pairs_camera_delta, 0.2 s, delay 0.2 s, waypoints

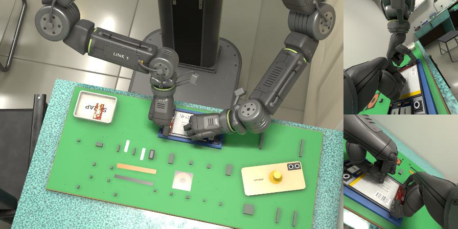R -4 24 1512, 16 35 92, -24 92 -31, 19, tips 14 17 90, 14 61 91, 6 37 53, -8 36 47, -18 35 43. L 55 34 1498, -35 25 90, 93 2 36, 0, tips 17 -37 67, 14 -42 105, 5 -36 63, -8 -34 55, -19 -33 50. Base. Camera 1462, -3 -33 -94

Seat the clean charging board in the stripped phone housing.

R: position x=-15 y=-7 z=-13 thumb thumb_x=-1 thumb_y=+0 thumb_z=+0 index index_x=-1 index_y=+0 index_z=+0 middle middle_x=+0 middle_y=+0 middle_z=+7 ring ring_x=+0 ring_y=-1 ring_z=+5 little little_x=+1 little_y=-2 little_z=+6 | L: position x=-2 y=+1 z=+3 rotation rx=+0.1 ry=+0.1 rz=-0.1 thumb thumb_x=+1 thumb_y=-1 thumb_z=+1 index index_x=-2 index_y=-7 index_z=+1 middle middle_x=+0 middle_y=+0 middle_z=+0 ring ring_x=+0 ring_y=+0 ring_z=+0 little little_x=+0 little_y=+0 little_z=+1 | base forward=+0 left=+0 turn_left=+0.0
